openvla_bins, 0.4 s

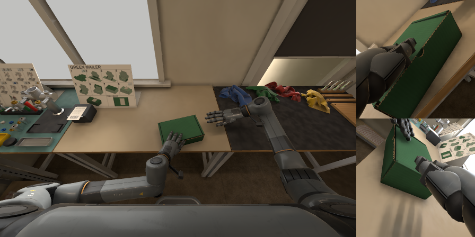R 263 39 713, -21 57 79, -97 -21 -10, 28, tips 58 103 74, 33 143 97, 6 153 101, -22 144 97. L -22 179 637, 6 44 90, -27 87 -41, 25, tips 58 -103 74, 33 -143 97, 6 -146 109, -22 -144 97. Base. Head 0 52. Camera 1468, 0 -61 -79

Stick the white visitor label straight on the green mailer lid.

128 128 128 128 128 128 75 128 128 128 128 128 128 128 128 128 128 128 128 128 128 128 128 128 128 76 128 128 128 128 127 128 128 121 121 128 128 128 128 128 128 128 128
